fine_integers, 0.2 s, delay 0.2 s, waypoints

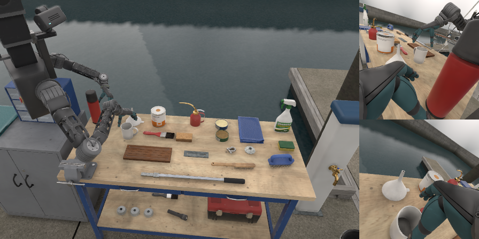R 417 -224 1034, -1 7 -100, 99 11 0, 96, tips 15 -12 123, 21 106 124, 4 106 125, -13 107 122. L 391 95 990, -68 -29 -67, -40 92 0, 96, tips 15 12 123, 21 -106 124, 4 -106 125, -13 -107 122. Base. Camera -130 -1511 2163, 47 61 -64, 79 -61 0
41715,-22381,103359,-20533,-23044,-688,9600,1495,-1204,12306,2111,10565,12424,395,10633,12532,-1255,10669,12163,39062,9493,99025,4728,-22701,2043,9600,1507,1203,12308,2109,-10572,12421,397,-10626,12528,-1253,-10685,12157,0,0,0

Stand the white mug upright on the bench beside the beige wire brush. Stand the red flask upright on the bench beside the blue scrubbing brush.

41518,-22239,100122,-20597,-22988,-685,9600,1492,-1200,12307,2113,10562,12425,393,10631,12533,-1256,10666,12164,34676,7322,97387,4730,-22692,2032,9600,1507,1203,12307,2109,-10572,12421,397,-10626,12528,-1254,-10685,12157,-22,31,0
